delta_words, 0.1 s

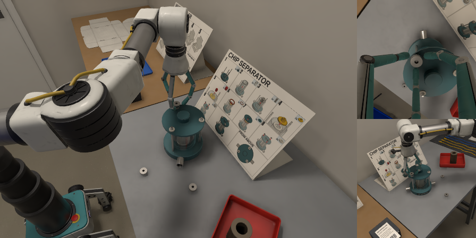R -14 533 596, 0 100 0, 68 0 -73, 36, tips 0 -24 199, 20 14 199, -22 11 199. Base. Camera 705, -1 72 70, 100 1 0

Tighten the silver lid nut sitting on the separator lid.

R left 1 ccw 41 open 4t500499501i502500500m498502500 B500500500
